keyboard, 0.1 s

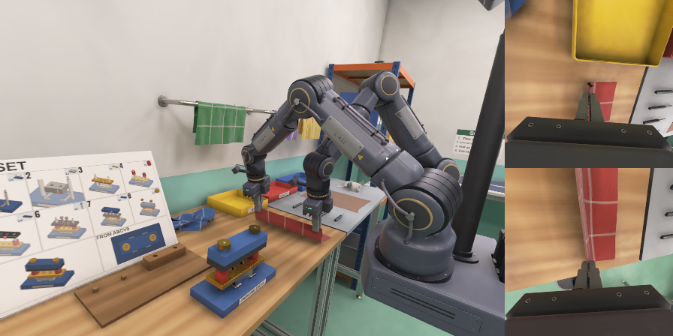R 243 344 799, 17 96 23, 57 -28 77, 2. L 56 345 937, 17 96 23, 57 -28 77, 2. Base. Camera 406, 2 20 98, 100 -9 0

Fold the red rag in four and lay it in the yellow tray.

R> a4 f6 s5 i1 l1 x1 L> a4 f6 s5 i1 x2
